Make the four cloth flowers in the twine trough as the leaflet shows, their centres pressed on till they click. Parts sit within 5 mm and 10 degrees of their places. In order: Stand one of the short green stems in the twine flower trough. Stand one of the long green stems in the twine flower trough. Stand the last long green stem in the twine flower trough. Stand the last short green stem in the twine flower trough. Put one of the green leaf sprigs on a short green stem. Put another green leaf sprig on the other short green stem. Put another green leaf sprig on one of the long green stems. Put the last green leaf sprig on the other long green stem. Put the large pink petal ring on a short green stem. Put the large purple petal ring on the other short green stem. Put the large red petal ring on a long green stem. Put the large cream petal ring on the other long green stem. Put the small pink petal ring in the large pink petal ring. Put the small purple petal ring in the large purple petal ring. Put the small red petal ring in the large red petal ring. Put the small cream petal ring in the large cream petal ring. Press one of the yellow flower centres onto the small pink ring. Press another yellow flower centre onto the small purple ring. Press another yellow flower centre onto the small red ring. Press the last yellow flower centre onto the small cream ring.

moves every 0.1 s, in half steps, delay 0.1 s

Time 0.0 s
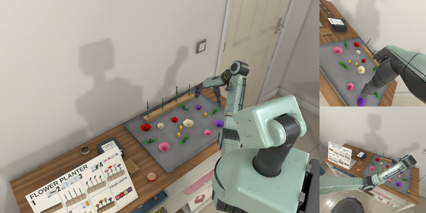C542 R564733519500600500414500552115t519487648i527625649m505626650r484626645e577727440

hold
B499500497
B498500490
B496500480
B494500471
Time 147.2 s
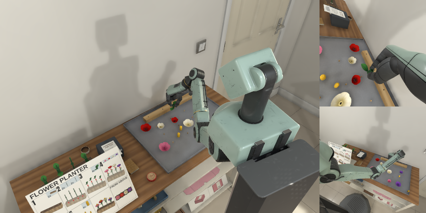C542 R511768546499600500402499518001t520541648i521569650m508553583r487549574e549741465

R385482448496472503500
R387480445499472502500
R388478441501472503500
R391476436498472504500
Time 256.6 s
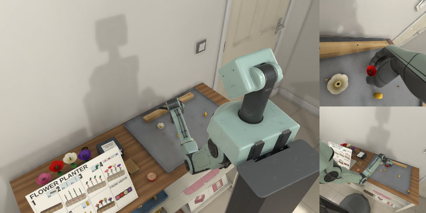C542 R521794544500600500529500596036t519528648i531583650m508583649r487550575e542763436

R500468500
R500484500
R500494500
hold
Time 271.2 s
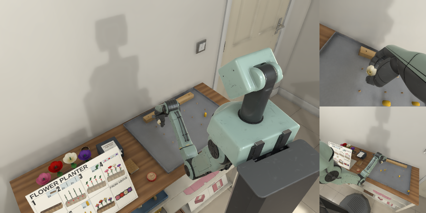C542 R498789532499600500468499595036t520528649i531582650m509584650r487550574e542765431

Rr500499502
hold
Rr500500501
R498500499t499500499i501500500r500500501
R492496493
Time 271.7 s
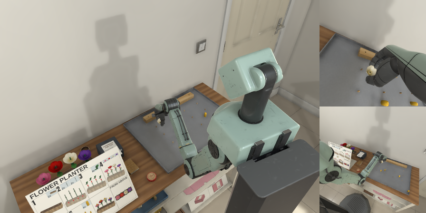C542 R498787532500600500468500595036t520528649i530583650m509583650r487549577e541765431

R482492483500498500500r500500501
R463484468501496498500t500502500i500499500
R444478453501494498500t501503500r500500499
R424470438500492500500r500500498
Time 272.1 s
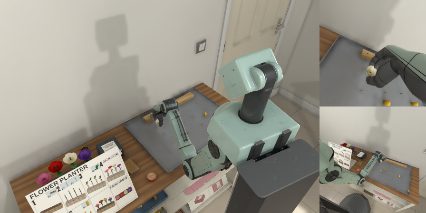C542 R494785528500600500467500594037t519527648i531583650m509583649r487549578e540765430

R411464429497488501500t500503500m500498500r500500497
R409462425498484499500t500502500
R407462424500482500500
R405462423500482500500t500501500m500499500
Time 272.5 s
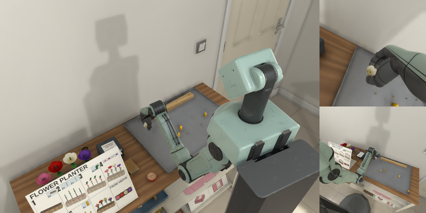C542 R476778513500600500459500591035t520528649i531582650m509583650r487549575e533765426

R405460423497480501500r500500501
R405460423497478501500r500500502
R405460423497478501500t500501500
R405462423498478499500
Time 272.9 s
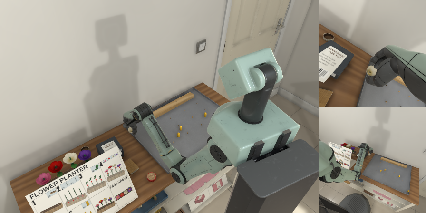C542 R452769494500600501444500583036t520528649i531582650m509583650r487549576e521762423

R407462424500478500500r500500501
R407462424499478502500
R405462423499478502500r500500501
R405460423499478502500
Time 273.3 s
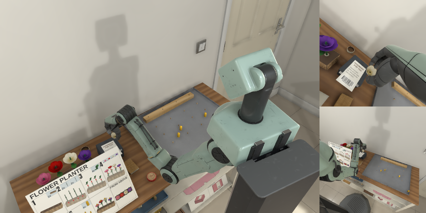C542 R431760477501600501431500572036t520528649i531582650m509583650r487549577e509757421

R408460422499480502500
R408462422499482502500
R407462424499482502500
R407460424499484502500r500500501
